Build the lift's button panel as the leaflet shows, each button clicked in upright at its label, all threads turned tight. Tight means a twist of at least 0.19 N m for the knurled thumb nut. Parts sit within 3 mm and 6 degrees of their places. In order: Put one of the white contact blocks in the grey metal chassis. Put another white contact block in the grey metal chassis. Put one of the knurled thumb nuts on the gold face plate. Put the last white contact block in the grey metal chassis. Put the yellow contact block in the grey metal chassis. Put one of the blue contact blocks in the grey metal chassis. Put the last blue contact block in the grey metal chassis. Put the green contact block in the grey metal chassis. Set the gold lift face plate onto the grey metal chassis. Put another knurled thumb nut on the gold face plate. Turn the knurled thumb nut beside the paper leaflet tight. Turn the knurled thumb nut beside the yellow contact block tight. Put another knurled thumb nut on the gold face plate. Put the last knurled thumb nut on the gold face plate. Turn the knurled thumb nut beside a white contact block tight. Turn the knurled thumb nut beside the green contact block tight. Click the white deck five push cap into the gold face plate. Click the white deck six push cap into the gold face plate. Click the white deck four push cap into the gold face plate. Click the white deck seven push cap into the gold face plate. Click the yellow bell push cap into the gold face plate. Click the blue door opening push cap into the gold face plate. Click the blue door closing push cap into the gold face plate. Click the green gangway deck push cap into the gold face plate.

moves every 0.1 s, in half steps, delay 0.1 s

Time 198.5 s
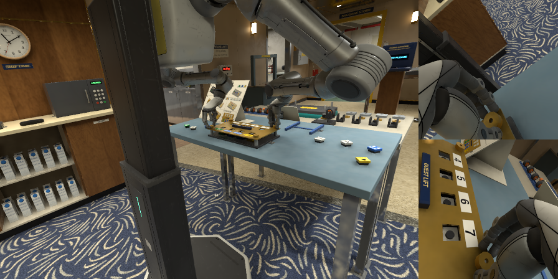C519 R575572486502600499481501598023t515530635i526570636m507569636r489543571e587511376 L496571513501600501578499563020t515468634i526433635m506431636r489453560e439505559

R498494499500464503500t500502499i500498499m500499499 L499498502500438500500t499504500i500495500m500496499
R496496499500484503500t501513496i499493497m499494496r500500499 L496498499498408499500t499507500i500493500m500494499r500502505
R494498501t502525491i498487495m499488494r500500497 L496498499498392499500t499505500i500494500
Rt503528489i498486495m499487494 L497498498500386497500i500498500m500498500r500501506
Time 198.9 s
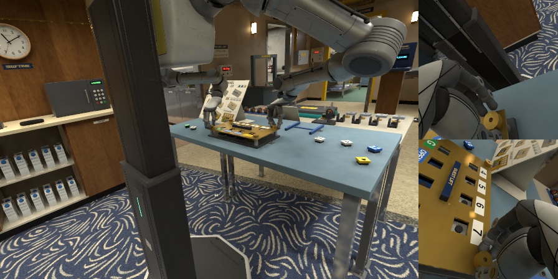C519 R575572486500600500459500591018t516532634i526567635m506566635r489543571e598498380 L496571513500600500541500591030t515473634i526426635m506426635r489455563e432504560

R496496499500512500500t503531488i497485495m500487494r500500497 L498500499501384498500m500501500r500501506
R496496499500534500500t503532487i497484495m500487494r500500497 L496500499500384497500r500501505e379518443
R494496501500552500500t503531487r500500497 L496500499500386497500t500499500
R496496499500560500500t503532487r500500497 L495498497500386497500r500501502e389544397
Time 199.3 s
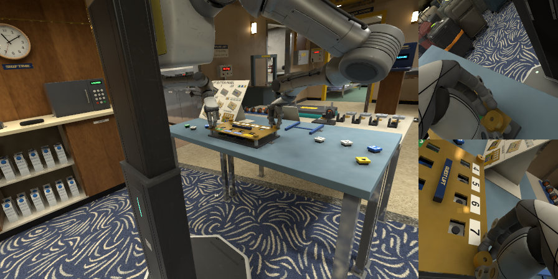C519 R575572486500600499472501596016t516533634i526565635m507566635r489543566e595502378 L496571514499600500463500593032t515474634i526425635m506426635r489456570e408506553

R497498500501562498500t503532487i497486495r500501497 L498498496500386497500
R500498500501562498500t503531487i498488495m498484493r500501497 L498498496501386498500e421582328
R502496501501562498500t503531487m498483492r500501497 L500500497502384497500t500497500i500503500m500503500
R502496501501562498500t503531487i498490496r500501498 L498500499504384498500t501494500i500507500m500506500
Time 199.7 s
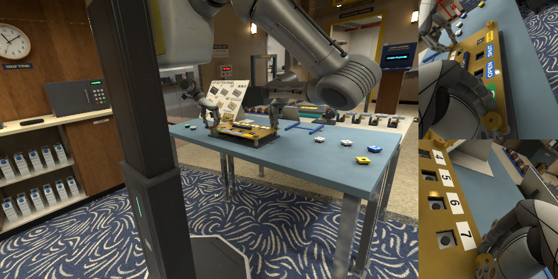C519 R574572486499600499518501598015t516534634i526563635m506567635r489544562e578520374 L496571513500600499404500529029t515472634i526426635m506427635r489457571e386522517

R502496501501550498500t503531487 L498498499503400500500t501491500i500509500m500509500
R502496501501528498500t503531487r500502499 L498498499503430500500t500498500i500502500m500501500
Rt502530487 L497500500503460500500t500493498i499502499m500503498r500500499
Rt502530487 Lt502481493i498507497m500508496r500500497
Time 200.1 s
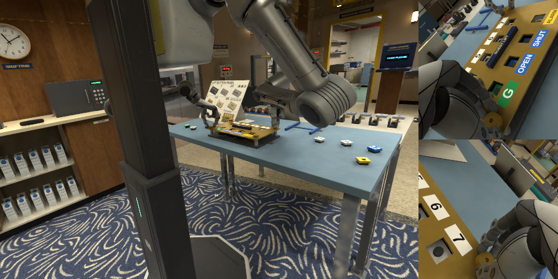C519 R574572486499600500539500592015t516534634i527563635m506567635r489546561e570526375 L496571513501600499402501479020t516468634i526432636m506431635r489457571e387532489

Rt502530487 Lt502475491i498512496m500511495
Rt502530487 Lt501482494i498509497m500508497r500500497
Rt502531487 Lt501480493i498512496m500511496r500500497
R502496501501514498500t502531487 L500500500502512501500t502475490i497514495m499513495r500500497
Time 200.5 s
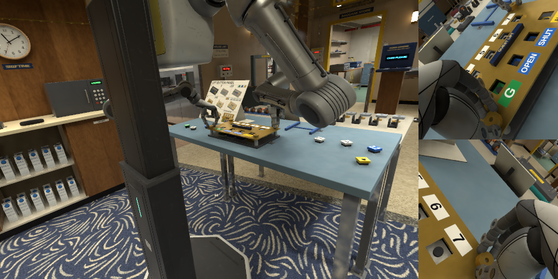C519 R574572486500600500539500592015t516534634i527563635m506567635r489547560e570526375 L496571513501600500403501475016t516465633i526432635m507432634r489457568e388532484

R502496501501536498500t502530487 L502500501502536501500t503472488i497516494m499514494r500500497e488486575
R502496501498542499500t502530487 L502500501500566500500t503472488i497515495r500499497
R502496501498528499500t502530487 L502500501500592500500t503471488i498514495r500499497
Rt502530488i497489496m500482492 L500500500500608500500t502471488r500499497e511414722
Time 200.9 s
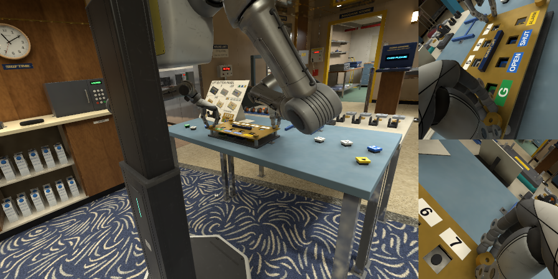C519 R574572486500600500556500583014t516535633i526562635m506568635r489547560e564531378 L496571513501600501400500507015t516465633i525433635m506433634r489456564e386529498

Rt501529488i497491496m500481491 L501500498499612502500t502471488r500499498
Rt501529488 L501498498499614502500t502471488e573412680
Rt501529488 L501498498497614500500t502471488r500498499
Rt501529488i498492497 L500498497497614500500t502471488m501512495e610446611
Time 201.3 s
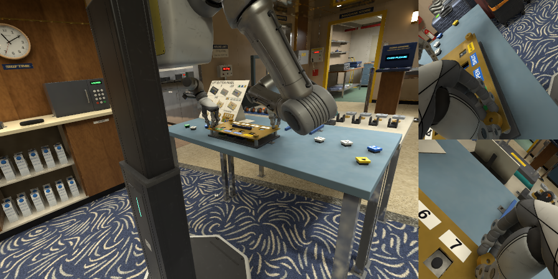C519 R574572487500600499558501582013t516535633i525561634m506568635r489547560e562532378 L496571513501600502435499576015t516465633i526433635m505433634r489455561e394512540

R507496497t501529488 L500498497499614502500t502471488
Rt501529488 L499498494499616502500t502472489i497515495
Rt501529488 L496498495499616504500t501472488
Rt501530488 L495498494499616504500t500485495i499509497m501505497
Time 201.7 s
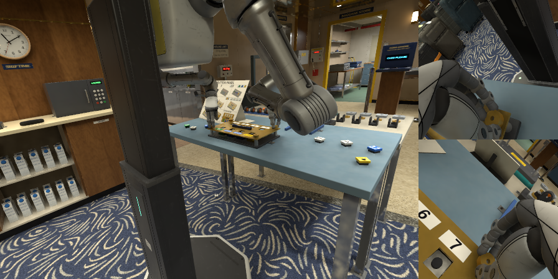C519 R574572487500600499558501582014t516535633i526561634m506568635r489547560e562532378 L497571513502600500519499598014t516464633i525431635m506436634r489453560e423503560

Rt501529488 L490498497500614503500t500501500i501501499m500497500
Rt500529488 L486498500500598503500
Rt500529488 L493500500502570501500t500499500i500501500m500497501
Rt500529488 L498500499502538501500t500498499i500498500m500499500
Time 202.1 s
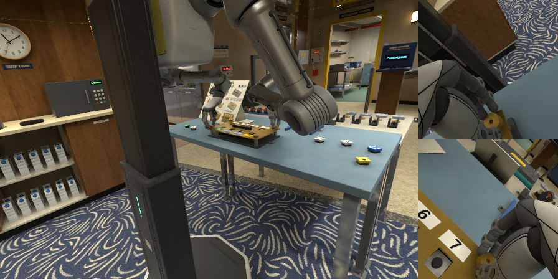C519 R574572487500600499558500582013t516535633i526561634m506568635r489547560e562532378 L496571513501600500573499568020t515469634i526432634m506433634r489453560e438501562

Rt500529488 L501500496502516501500t500498499i500498500m500498500
Rt500529488 Lt500502499i500495500m499495500
Rt500529488 Lt499503500m500494501r500502505
Rt500529488 Lt499503500m501496501r500503507
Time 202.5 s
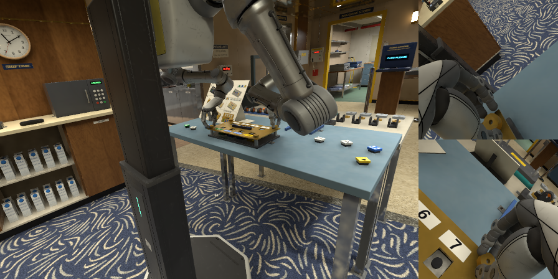C519 R574572487500600499558501581013t516535633i526561634m506568635r489547560e562532378 L496571513501600500581499559026t515471633i526428635m505429634r489454561e443501562

Rt500529488 Lt500503501r500503507
R507496497501504498500t500529488 L501498498500494500500t500501500r500501505
R507496497501522498500t499529488 L503498500500474500500r500500504e478506497
R507496497501540498500t499529488i498493497 L502498501500450500500t500499500
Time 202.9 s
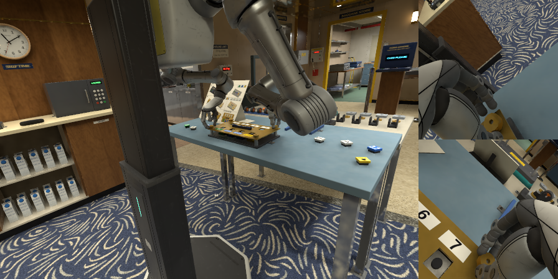C519 R574572487500600500560500580014t516535633i526561634m506568635r489547560e561532378 L496571513501600500579499562031t515473634i526426635m506426635r489457569e443501562

R507496497500550500500t499529488 L498500499500420500500
R505496496498554499500t499529488 L498500499500400500500
R506496495500556497500t499529488i498495498m499480490 L500498497498390499500
R507496493500552497500t499529488i499497499e455518546 L500498497500386497500
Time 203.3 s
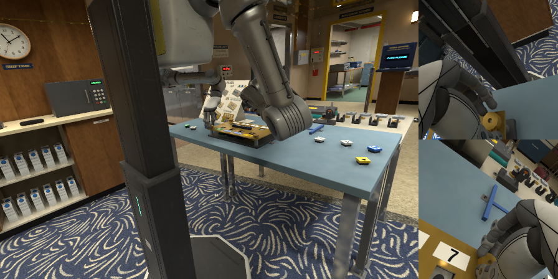C519 R574572488500600500583500556012t516535633i525559633m507569635r489547560e551538385 L496571514500600501531500595030t515473634i526426635m506426635r489457571e430503561

R507496490500536497500t499529488e476510530 L498498496500386497500
R508498489498516499500t498521492i499498499m498484493e492502514 L499498494501386498500t500499500m501501500e378522437
R507496487t499506498i500499500m499494498e499500504 L500498493501386498500t501496500i500503500m501505500
Rt500499500i500501500m499500500 L500498493500392497500t501492500i500507500m501500500e395550393
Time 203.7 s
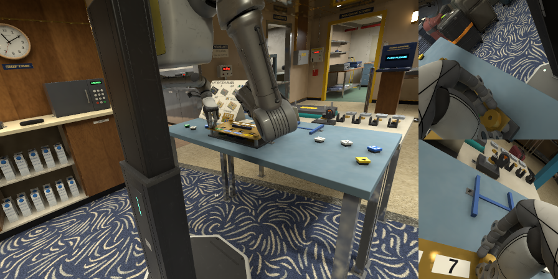C519 R574572488500600500592500539012t516536633i525559633m508569636r489547560e544540391 L496571514499600500445499583028t515471634i526427635m507428635r489457571e400507548

R507496487t500498500i500501500m500500499 L499498494501416496500t502490500i500510500m500498500
Rm500500499 L500498497502446497500t500499499i499500500m499503499
R506498492t500500499i500500499m500500499 L502498497503474500500t500491497i498503499m499509498r500500498
R503496495t500499500i499500499m500502500 L503500495t502479491i498508496m499514495r500500497
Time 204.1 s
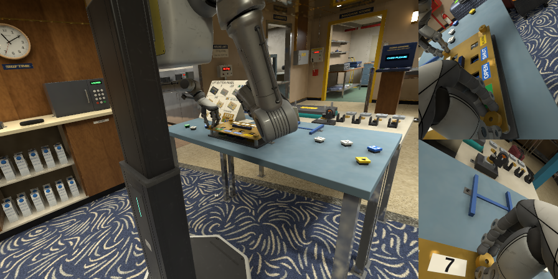C519 R574571487500600500592500539018t516532633i526563634m508571636r489547560e545540391 L495571513500600499416501554020t516466634i526431635m507429635r489457571e390514534

R503476495t499495500i500508500m500506500r500499503 Lt502476491i498511496m500513495r500500497
R506454492500496500500t499493501i500512501m499506500r500499506 L502498497501504498500t501480493i499508498m500509497r500500497
R525456479500470500500t499495501i500511501m499502500r500499506 L502498497501524498500t502478491i499509497m500510496r500500497
R551474463500440500500i500505501r500499506e591458417 L501498496501546498500t502474489i499510496m499512495r500500497
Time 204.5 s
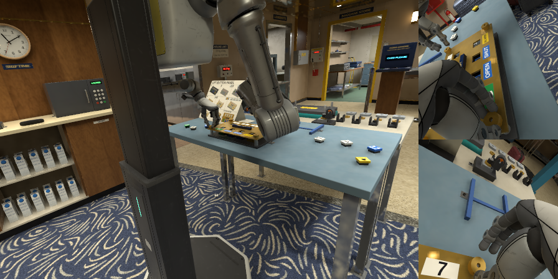C519 R575565486500600500591500541032t515526634i526573635m507577635r489546565e546540392 L496571513500600500416500554017t516465633i525432634m507431635r489457567e389515533

R572488451500418500500t500497500i500504501m500502500r500498505e621430382 L502498497500558500500t502473489i498511496m499513495r500500497
R580494446502410501500t499495500i500505501m500505500 L502498497499560502500t502474489r500499497
R578496445500406503500i500505500r500499502 L504496498500560500500t502474490r500499497
R577498444500406503500 L504496498500560500500t502474490
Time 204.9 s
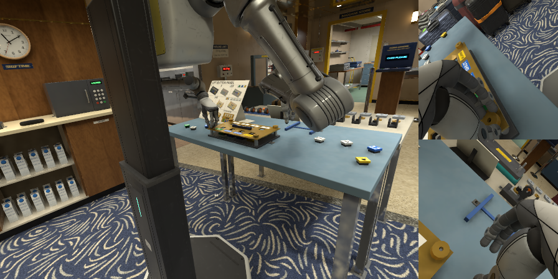C519 R589563477501600499554500584041t514522634i526579636m507580635r489544571e566528372 L495572513500600500442500582015t516464633i525433634m505432635r489456563e397507546

R578500445500406503500 L506498499500562500500t501474489i499509497m501513494r500499498e569486544
R581504445502408504500 L504498498499558502500t501474489
R578508445502416504500 L501498496499538502500t501474489i498511496r500498499
R573512449502424501500 Lt501475489
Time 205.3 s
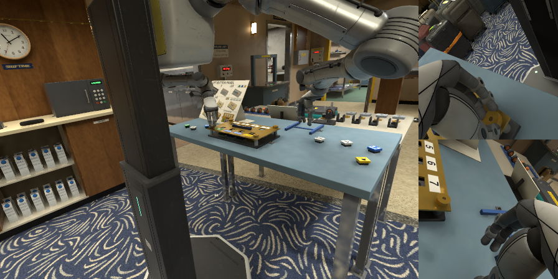C519 R605565467501600499491502600045t514520634i526581635m507581636r489543571e591498358 L496571514501600501478500598015t516463633i526431634m505432635r489455561e409503556

R553522460502438501500 L497498493500506500500t500475490
R534530473502456501500 Lt500475490i498513496
R516526484500476503500 Lt500475490
R507510493 Lt500475490
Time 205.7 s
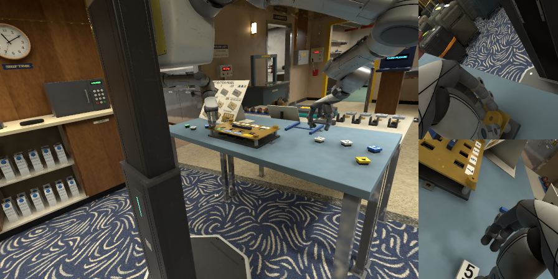C519 R614570460501600500453500588045t514520634i526581635m507581636r489543571e601483363 L496571514501600501481499598015t516463633i526431634m505433634r489453560e411503557

Lt500475490
Lt500475490
Lt500475490
Lt499475490
Lt499475490
R496498499 Lt499475490
Lt499475490
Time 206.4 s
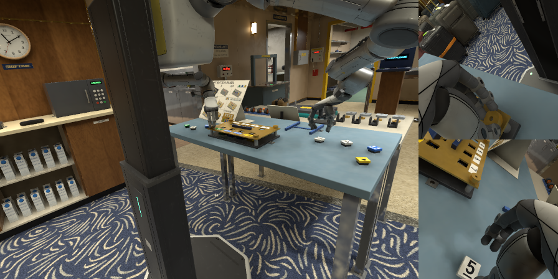C519 R615571459500600500452500588045t514520634i526581635m507581636r489543571e601484364 L496571514500600501481499598015t516464633i526432634m505433634r489453560e411503557

Lt499475490
Lt499475490
Lt499475490
R500508497 L497498493498512499500t498475490
R501534496 L497498493500532500500t498475490
